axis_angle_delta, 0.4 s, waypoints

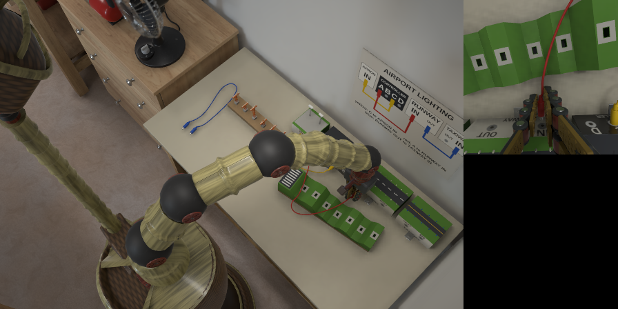R 670 -186 42, 1 -1 -100, -5 100 -1, 10. Base. Camera 59 -480 1571, 23 40 -89, 78 -62 -8

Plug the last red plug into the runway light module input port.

position: 0.7 0.1 0.0; rotation: 0.04 0.04 1.00 0.9; gripper: 0.0
base: 0.0 0.0 0.0
